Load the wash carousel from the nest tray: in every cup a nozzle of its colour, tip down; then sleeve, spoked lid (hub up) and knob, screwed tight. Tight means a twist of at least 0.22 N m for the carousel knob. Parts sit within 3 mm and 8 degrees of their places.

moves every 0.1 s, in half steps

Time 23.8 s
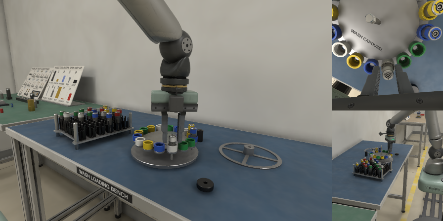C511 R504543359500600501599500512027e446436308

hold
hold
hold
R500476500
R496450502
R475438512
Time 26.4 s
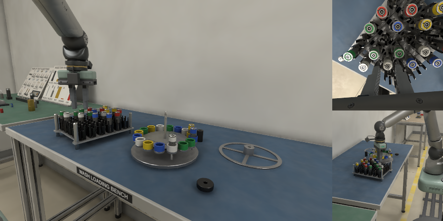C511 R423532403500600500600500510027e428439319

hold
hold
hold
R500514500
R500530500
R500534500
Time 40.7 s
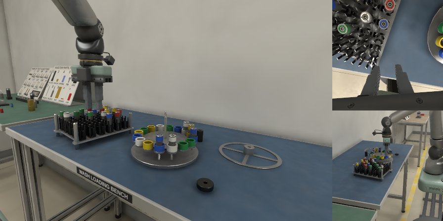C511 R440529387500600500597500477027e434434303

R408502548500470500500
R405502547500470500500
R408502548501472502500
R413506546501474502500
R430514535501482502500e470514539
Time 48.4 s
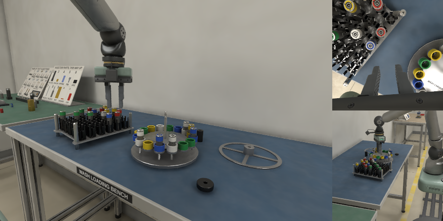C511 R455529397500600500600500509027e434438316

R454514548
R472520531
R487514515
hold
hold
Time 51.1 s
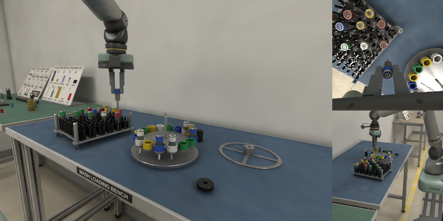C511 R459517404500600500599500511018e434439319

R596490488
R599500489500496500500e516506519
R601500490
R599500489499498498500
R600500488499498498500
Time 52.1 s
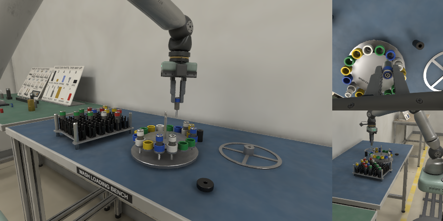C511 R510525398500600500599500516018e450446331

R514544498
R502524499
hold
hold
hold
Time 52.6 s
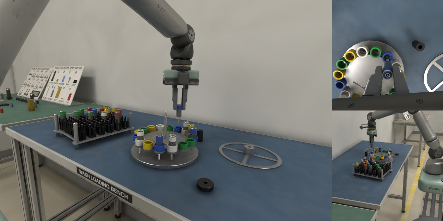C511 R511529397500600500599500516018e451447333

R500516500
R500534500
R500544500
R500544500
R500536500
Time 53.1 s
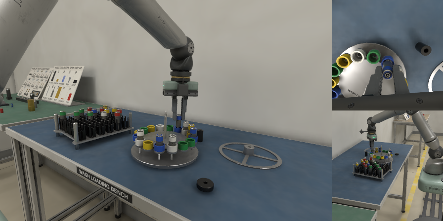C511 R511539397500600500599500516018e452448335

R500528500
R500518500
R500510500500500500510
R500502500500500500509
hold
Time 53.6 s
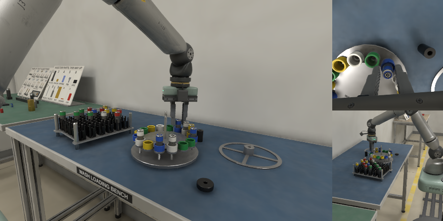C511 R511543398500600500599500516027e453449337

hold
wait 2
R500474500
R496448500
R470438503e475484481
R441444510
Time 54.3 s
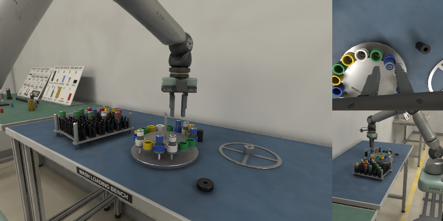C511 R510535397500600500599500516027e450447334

R414464514500498500500
R404486512
R399498515
R397500516
R395500516498498501500
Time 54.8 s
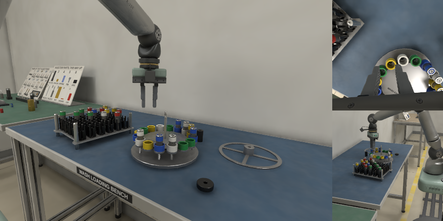C511 R482529402500600500599500517027e440442326

R397500516
R397502516
R397500516
R397500516
R399500515
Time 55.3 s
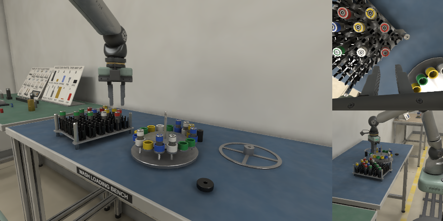C511 R453529406500600500598500518027e433440323

R399502515500498500500
R403506515e468504506
R422514513
R448520507
R477514502
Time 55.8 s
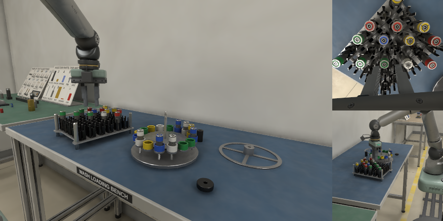C511 R430532410500600500598500518027e426441325

hold
hold
hold
R501516502
R501532502
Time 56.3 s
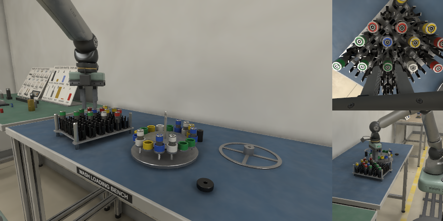C511 R429535410500600500598500519027e425442326

R500534500
R500528500
R500520500
R500512500
hold
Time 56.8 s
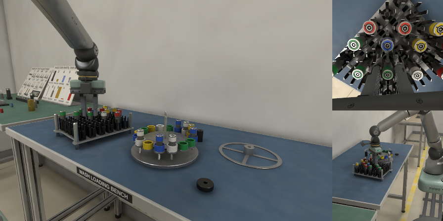C511 R429541410500600500598500519027e425443328

R500502500
R500500500500500500473
hold
hold
hold
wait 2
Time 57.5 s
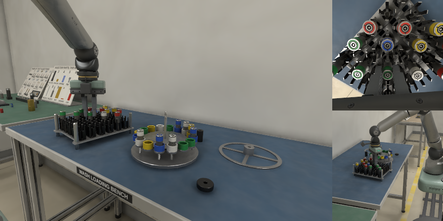C511 R429541410500600500598500519018e425443328

R500472500
R500442500
R504416498
R507400497
R527400487
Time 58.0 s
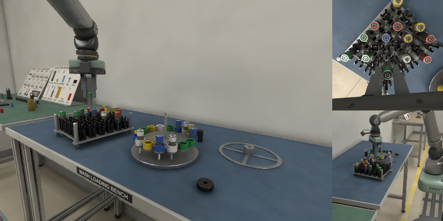C511 R430520409500600500598500519018e427440322

R547416478
R573448468
R590478457
R598494454
R598498454
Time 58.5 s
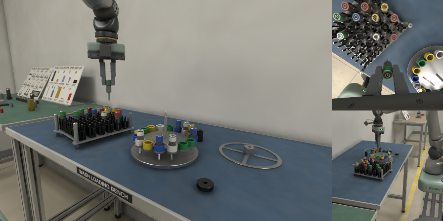C511 R453511398500600500598500519018e434436312

R598500456
R598500456
R598500454
R598500454
R598498454
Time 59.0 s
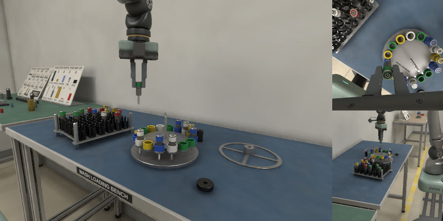C511 R481511385500600500598500519018e439435307

R598500454
R598500454
R598500456e513504518
R598508454
R590524457
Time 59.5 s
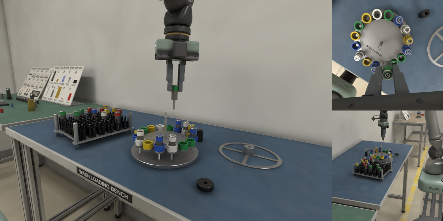C511 R508512373500600500598500519018e443436310

R574552465
R551576478
R525574488
R507556497
R500530500
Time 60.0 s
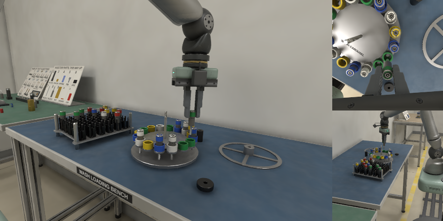C511 R518529368500600500598500519018e449439318

R500508500
hold
hold
R500516500
R500534500
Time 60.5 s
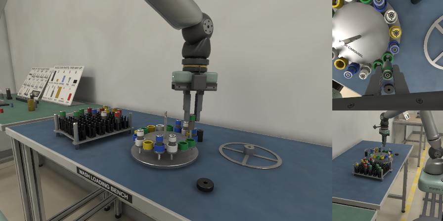C511 R518532368500600500598500519018e449440319

R501544502
R500544500
R500536500
R497528499
R498518501
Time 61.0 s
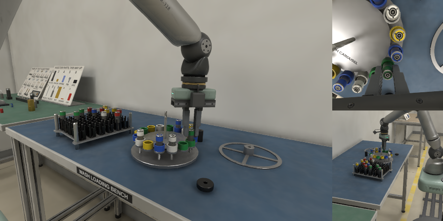C511 R517542368500600500598500519018e451441323

R500510500500500500510
R500504500500500500509
R500500500
hold
hold
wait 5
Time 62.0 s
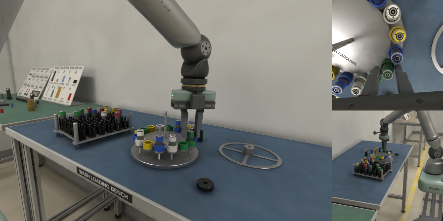C511 R517543368500600500598500519027e451442323

R500474500
R498446501
R486424504
R470418512
R442436523
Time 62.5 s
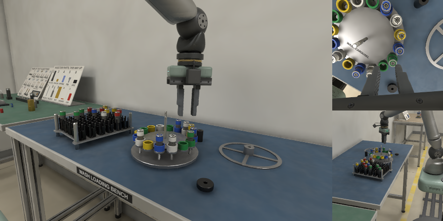C511 R513526370500600500598500518027e448438316

R419464534
R407486537500502500500
R403498537
R403500539
R403500539
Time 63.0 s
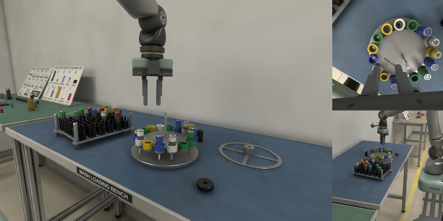C511 R486523381501600500598499518027e441436308

R403500539
R402500540501502502500
R403500539
R403500539e477504513
R403500539
